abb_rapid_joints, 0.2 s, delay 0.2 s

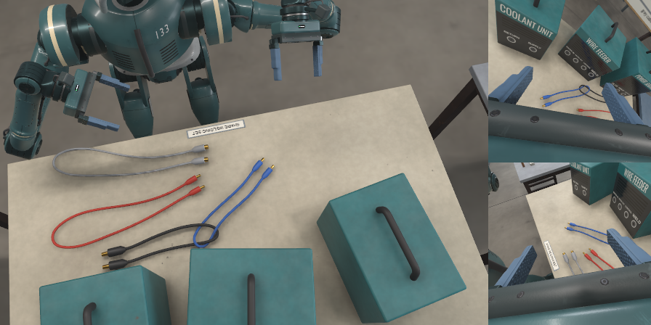R joints 54 33 -8 141 -86 90 12, 315 -76 362, 30 84 -45, 95 -30 8, 108. L joints 36 74 31 130 89 -104 -124, 350 372 423, 83 -9 -55, 14 -92 37, 107. Torso joints 356. Base. Camera 892 144 1323, -35 6 -93, 20 98 -2
T_ROB_R: MoveAbsJ [54.2,33.4,-8.2,141.4,-86.3,90.1,12.0], vmax, fine, tool0;
T_ROB_R: g_MoveTo 108.5;
T_ROB_L: MoveAbsJ [35.9,74.2,30.7,130.3,89.3,-103.9,-123.6], vmax, fine, tool0;
T_ROB_L: g_MoveTo 106.6;
Set_torso [356.0];
Set_base [0.0,0.0,0.0];

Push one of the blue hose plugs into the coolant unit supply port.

T_ROB_R: MoveAbsJ [45.3,33.9,-9.9,133.2,-88.1,90.0,-4.6], vmax, fine, tool0;
T_ROB_R: g_MoveTo 50.4;
T_ROB_L: MoveAbsJ [46.2,76.0,5.7,133.2,83.1,-93.2,-120.8], vmax, fine, tool0;
T_ROB_L: g_MoveTo 48.6;
Set_base [-0.2,-0.1,0.0];
